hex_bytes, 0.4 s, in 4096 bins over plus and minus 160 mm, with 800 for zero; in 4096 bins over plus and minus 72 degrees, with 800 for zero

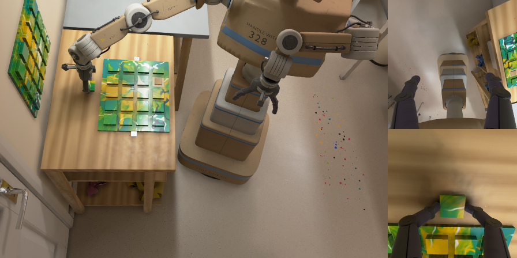R -277 1312 828, 0 100 0, -3 0 100, 45, tips 0 -31 146, 0 30 146. L 360 1032 621, 0 100 0, -95 0 31, 126, tips 0 75 146, 0 -74 147. Base. Camera 1328, 12 89 44, 99 -14 0

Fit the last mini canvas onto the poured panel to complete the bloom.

8037FC763800800800C2A800800800800800800800800800800800800000800800800800800800800800800
